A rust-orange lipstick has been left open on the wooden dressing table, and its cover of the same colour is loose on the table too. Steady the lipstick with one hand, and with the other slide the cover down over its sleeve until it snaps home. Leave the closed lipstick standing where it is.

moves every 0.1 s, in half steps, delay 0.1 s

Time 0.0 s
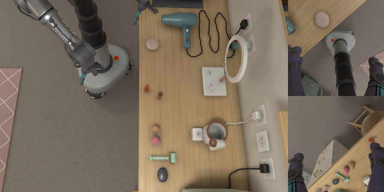C571 R463717343500600500570500572083t500450596i508549597m492549597e426650376 L511722413500600500430500429083t500550596i508451597m492451597e522658464

hold
R504498502504508504500t500504500i500496500m500496500 L504500494496502496500t500496500i500504500m500504500
R512498501510522507500t500507500i500493500m500493500 L507500482492508492500t500493500i500507500m500507500
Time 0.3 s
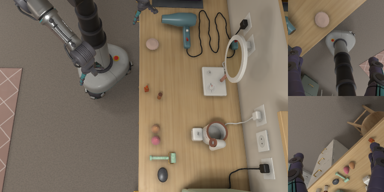C571 R464717343498600503573500568083t500452596i508547597m492547597e427651376 L511722412502600498429500430083t500548596i508453597m492453597e522658464

R520498503515532511500t500510500i500490500m500490500 L511500471487512489500t500490500i500510500m500510500
R524498503519538513500t500510500i500490500m500490500 L514500465483514485500t500489500i500510500m500510500
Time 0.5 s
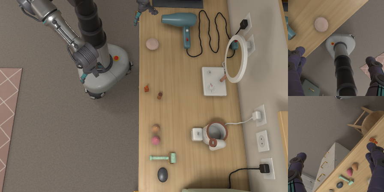C571 R466717343494599509582500557070t500459596i508540597m492540597e431653376 L513722409507599492425500433071t500541596i508460597m492460597e521658463

R524498505523544515500t500508500i500496500m500496500 L516500461481514483500i500504500m500504500
R526498505527548513500t500503501i500497501m500497501 L518500459479516483500t500497501i500503501m500503501
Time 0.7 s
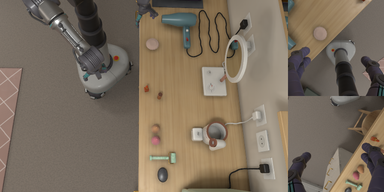C571 R469717344491598520591500542062t500464597i508537597m492537597e436657374 L515722404513598484422500438062t500536596i508463597m492463597e521658461

R528498505529550511500t500495500i500500499m500500499 L520500455477518483500t500505500i500501500m500501500
R530498504532554508500t500498499i500497499m500497499 L520500453473518483500t500502500i500504500m500504500
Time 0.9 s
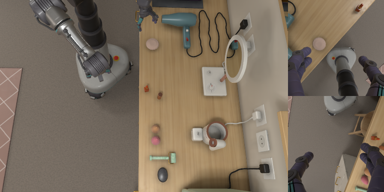C571 R472717344491595529596500528063t500462597i508537597m492537597e439663372 L517722400516596477419500442063t500538597i508463597m492463597e520659460

R532500504534558504500t500502499i500497499m500497499 L521502451471520483500t500498499i500503499m500503499
R532500506536560500500t500505499 L521504449471520483500t500495499
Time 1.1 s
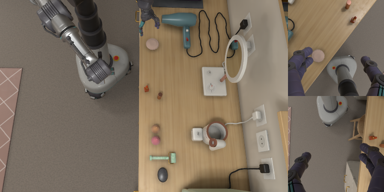C571 R476716346500589546600500500060t500463596i508534596m492534596e442671370 L520723393521590463413500450060t500537596i508466597m492466597e520659459

R530498506536560496500t500506500i500495500m500495500 L523504449469520484500t500497500i500501500m500501500
R530498504536560492500t500513500i500489500m500489500 L523502447469522484500t500489500i500508500m500508500
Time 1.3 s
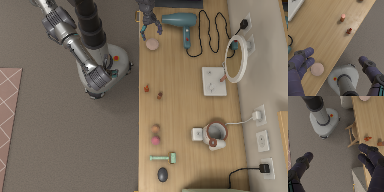C571 R479716346510583555599500483057t500465596i508533596m492533596e442677368 L522723388523586454411500455058t500535596i508466597m492466597e521661457

R532500506535560488500t500501500i500500501m500500501 L523504447469520486500t500501500i500501500m500501500
R530500506533562484500i500503500m500503500 L523504447467520488500t500499500i500501500m500501500
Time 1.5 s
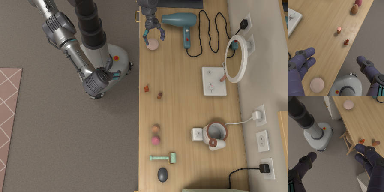C571 R484716347531572562589500455048t500470596i508529597m492529597e440678366 L526723380523576439407500464051t500532596i508470597m492470597e521663456

R530498508529560480500 L523504449467520490500t500503500i500497500m500497500
R528500509527558479500 L523506451468520492500
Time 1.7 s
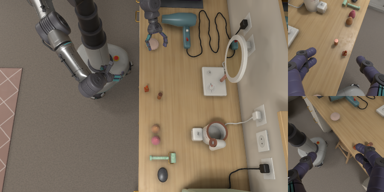C571 R487716348546565561580500440054t500467596i508532597m492532597e435674365 L528724376522569431405500470053t500533596i508469597m492469597e523667454

R526500509523556477500 L522506453470520492500i500498500m500498500
R526500509519552475500 L522504455470518494500
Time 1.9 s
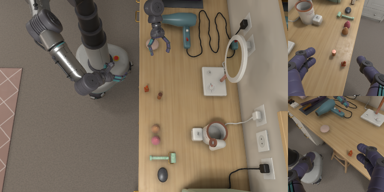C571 R490716349564554555565500424055t500466596i508533597m492533597e429671364 L530724370518560422403500478055t500534597i508467597m492467597e525674454

R524500509517548475500 L520504457472516495500
R524502509513544475500 L518506461476516495500
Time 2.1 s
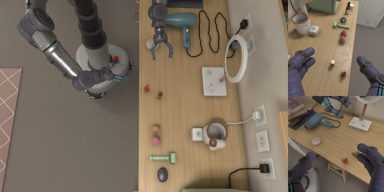C571 R493716350578544545550500413055t500466596i508533597m492533597e423670362 L532725365514551415401500484055t500534597i508467597m492467597e527681453

R520502507509540478500 L516506465478514497500
R516502505507534482500 L515504471480512497500
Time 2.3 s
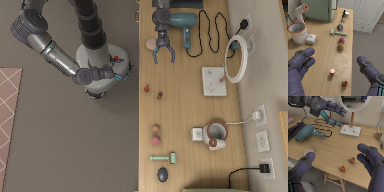C571 R496716350588535533536500407055t500466596i508533597m492533597e419671361 L534725361509543410401500489055t500534597i508467597m492467597e527687452

R510500503503522488500 L509502481486508499500
R504500502502510496500 L504502492
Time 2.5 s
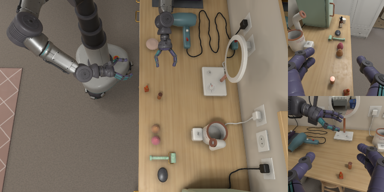C571 R498716351592530525526500403055t500466596i508533597m492533597e416673360 L535726359507538408400500493055t500534597i508467597m492467597e527691451

hold
hold
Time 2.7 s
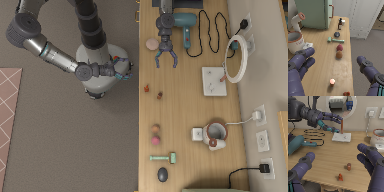C571 R498716351592530525526501403055t500466596i508533597m492533597e415673360 L535726359506538408400500493055t500534597i508467597m492467597e527691451

L500498502
R500502502 L500500502
R500508502e502506502 L500508500e500512500
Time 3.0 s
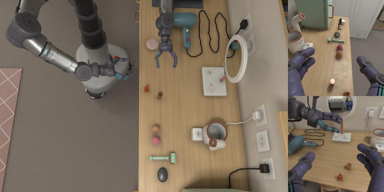C571 R498716351592530525526501403055t500466596i508533597m492533597e416673360 L535726359507538408400500493055t500534597i508467597m492467597e527691451

R498518500e502516502 L500520500e500522500
R500528500e500528500 L500528500e500528500
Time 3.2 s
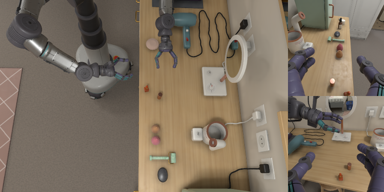C571 R497718351592530525526501403055t500466596i508533597m492533597e416675360 L536728359507538408400500493055t500534597i508467597m492467597e527694451

R500536500e500536500 L500534500e500536500
R500544500e500544500 L500544500e500544500
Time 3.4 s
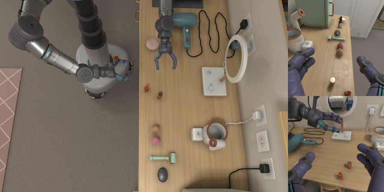C571 R497724351592530525526501403055t500466596i508533597m492533597e416679360 L536734359507538408400500493055t500534597i508467597m492467597e527698451

R500550500e500548498 L500552502e500550500
R500544500e500544498 L498546502e500546500
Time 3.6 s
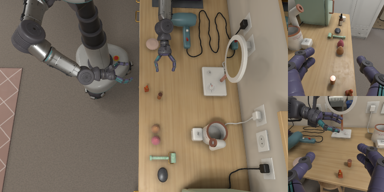C571 R498730351592530525526501403055t500466596i508533597m492533597e416685360 L536740359507538408400500493055t500534597i508467597m492467597e527704451

R500538500e500538500 L500538500e500540500
R498538500e500538500 L500536500e500538500
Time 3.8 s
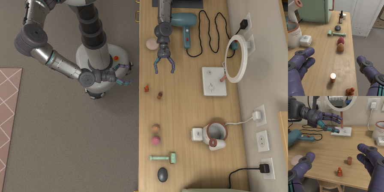C571 R498733351592530525526501403055t500466596i508533597m492533597e416689360 L536743359507538408400500493055t500534597i508467597m492467597e527708451

R498536500e500536500 L500536500e500536500
R500534502e500536500 L500534500e500536500
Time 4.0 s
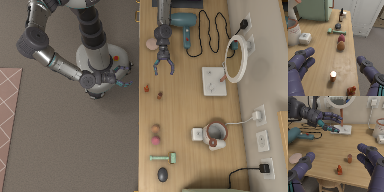C571 R497738351592530525526501403055t500466596i508533597m492533597e416693360 L536748359507538408400500493055t500534597i508467597m492467597e527712451

R500534502e500536500 L498534500e500536500
R500536500e500536500 L500536502e500536500
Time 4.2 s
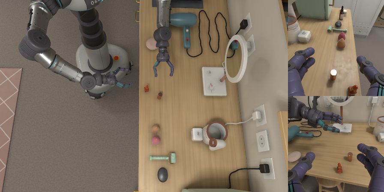C571 R497742351592530525526501403055t500466596i508533597m492533597e416697360 L535752359507538408400500493055t500534597i508467597m492467597e527717451

R500536500e500536500 L500536502e500536500
R500534500e500536500 L500536500e500536500
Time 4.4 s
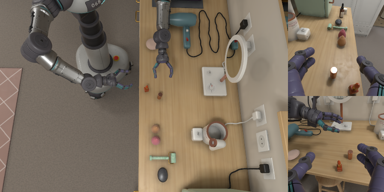C571 R498745351592530525526501403055t500466596i508533597m492533597e416702360 L536755359507538408400500493055t500534597i508467597m492467597e527721451

R500534500e500536500 L500534500e500536500
R500534500e500536500 L500534500e500536500
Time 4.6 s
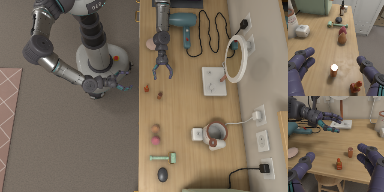C571 R498750351592530525526501403055t500466596i508533597m492533597e416706360 L536760359507538408400500493055t500534597i508467597m492467597e527725451

R500536502e500536500 L498534500e500536500
R498534502e500536500 L498534500e500534500
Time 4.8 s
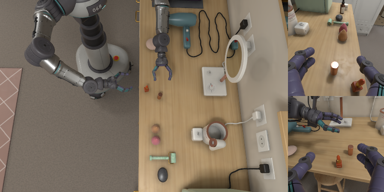C571 R498754351592530525526501403055t500466596i508533597m492533597e416710360 L535764359507538408400500493055t500534597i508467597m492467597e527729451

R498536500e500538500 L500536502e500536500
R500538500e500540500 L500538502e500540500
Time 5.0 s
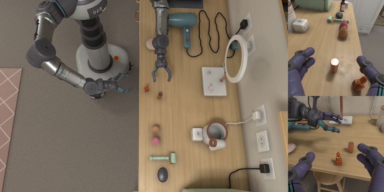C571 R497757351592530525526501403055t500466596i508533597m492533597e416714360 L535767359507538408400500493055t500534597i508467597m492467597e527733451

R500538500e500538500 L500538500e500540500
R500536500e500536500 L500536500e500536500
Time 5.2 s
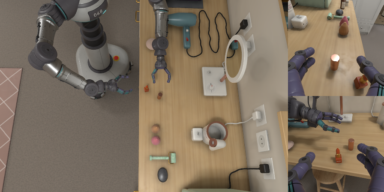C571 R497763351592530525526501403055t500466596i508533597m492533597e416718360 L536773359507538408400500493055t500534597i508467597m492467597e527737451

R500536500e500536500 L500536500e500536500
R500536500e500536500 L500536500e500538500
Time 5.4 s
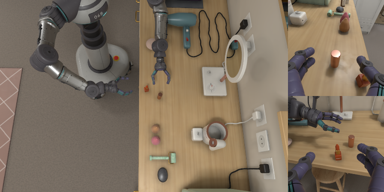C571 R497766351592530525526501403055t500466596i508533597m492533597e416722360 L536776359507538408400500493055t500534597i508467597m492467597e527741451

R500534502e500534500 L500534500e500534500
R500532502e500534500 L500532502e500532500
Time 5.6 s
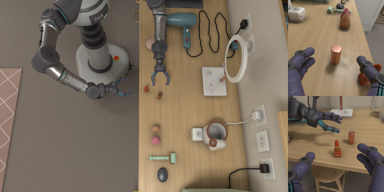C571 R498771351592530525526501403055t500466596i508533597m492533597e416726360 L536781359507538408400500493055t500534597i508467597m492467597e527745451

R500532500e500534502 L498530500e500532500
R500526500e498532504 L500526500e500528500
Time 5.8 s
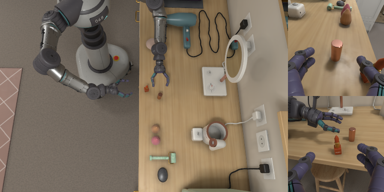C571 R498774351592530525526501403055t500466596i508533597m492533597e416730360 L535784359507538408400500493055t500534597i508467597m492467597e527749451

R500518500e498522502 L500518500e500520500
Re500510500 L500508500e500510500
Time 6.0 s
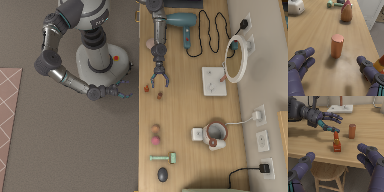C571 R498776351592530525526501403055t500466596i508533597m492533597e416733360 L536785359507538408400500493055t500534597i508467597m492467597e527751451

Le502504502
hold
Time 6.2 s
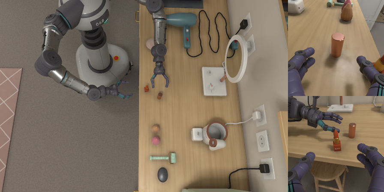C571 R498776351592530525526501403055t500466596i508533597m492533597e416733360 L536786359507538408400500493055t500534597i508467597m492467597e527752451

hold
hold
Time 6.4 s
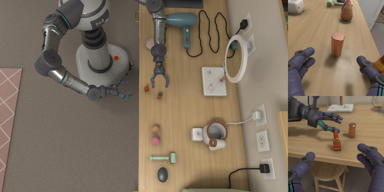C571 R498776351592530525526501403055t500466596i508533597m492533597e416733360 L536786359507538408400500493055t500534597i508467597m492467597e527752451

L499506480t500497500i500502500m500502500
L498512460500500498500t500495500i500505500m500505500
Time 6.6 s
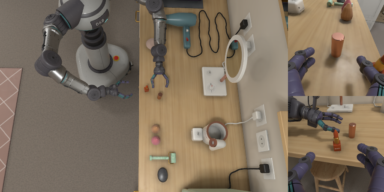C571 R498776351592530525526501403055t500466596i508533597m492533597e416733360 L536787356507538408400500493053t500532597i508468597m492468597e525752449

L498514458
L500512466i500505500m500505500
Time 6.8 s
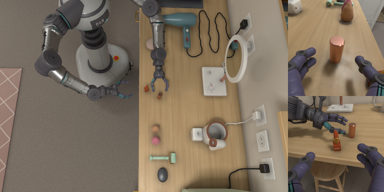C571 R498776351592530525526501403055t500466596i508533597m492533597e416733360 L536788351507538408400501493047t500529597i508471597m492471597e520753443

L501508476i500505500m500505500
L501504484i500505500m500505500
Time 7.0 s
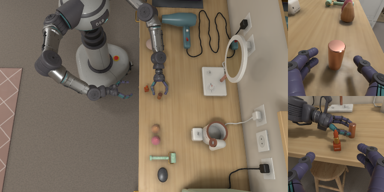C571 R498776351592530525526501403055t500466596i508533597m492533597e416733360 L536789349507538408400501493044t500529597i508474597m492474597e516754439

L500502492t500498500i500505500m500505500
Lt500497500i500505500m500505500
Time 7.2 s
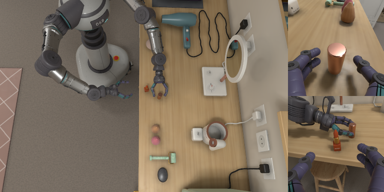C571 R498776351592530525526501403055t500466596i508533597m492533597e416733360 L536789348507538408400500493040t500528597i508476597m492476597e514754437

Lt500496500i500505500m500505500
Lt500495500i500505500m500505500
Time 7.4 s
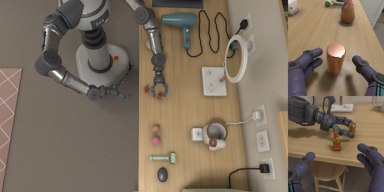C571 R498776351592530525526501403055t500466596i508533597m492533597e416733360 L536789348507538408400500493036t500526597i508479597m492479597e514754437

Lt500495500i500505500m500505500
Lt500495500i500505500m500505500
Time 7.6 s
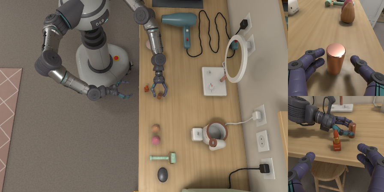C571 R498776351592530525526501403055t500466596i508533597m492533597e416733360 L536789348507538408400500493029t500523597i508482597m492482597e514754437

Lt500494500i500505500m500505500
Lt500494500i500505500m500505500
